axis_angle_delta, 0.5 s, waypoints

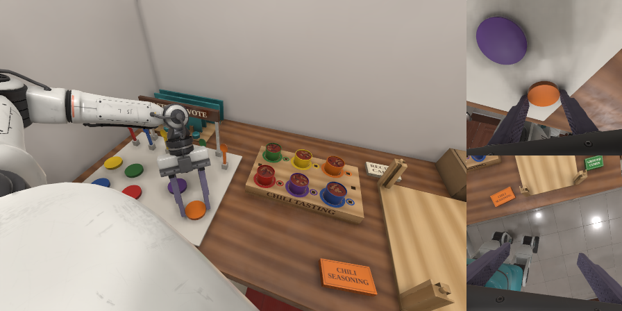R 299 -250 386, 0 0 -100, 0 -100 0, 128. L 298 356 27, -22 -41 -88, 88 -47 0, 59. Base. Head 43 42. Camera 131 56 526, 54 50 -67, 68 -74 0

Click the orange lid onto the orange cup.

left position: 0.3 -0.5 4.4; rotation: 0.00 -0.01 1.00 3.3; gripper: 4.9
base: 0.0 0.0 0.0
